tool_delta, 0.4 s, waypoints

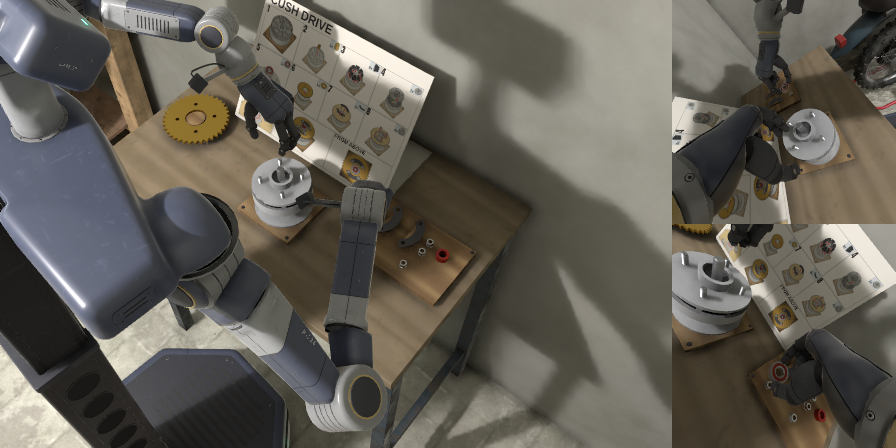R 42 1138 772, 0 100 1, 15 -1 99, 19, tips 15 23 124, 15 69 125, 7 44 66, -10 41 59, -21 41 53. L -135 1065 915, -4 100 -6, -86 -1 51, 54, tips 15 -12 125, 24 -82 126, 6 -81 126, -10 -41 65, -21 -39 60. Base. Camera 1226, 0 83 56, 100 0 0

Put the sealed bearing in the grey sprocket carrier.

R577533460500500500485t500506499i501495499m500500500r499501500l500500500 L445579525504516473501t500501500i500500500m500500500r500501501l500500500 B500500500
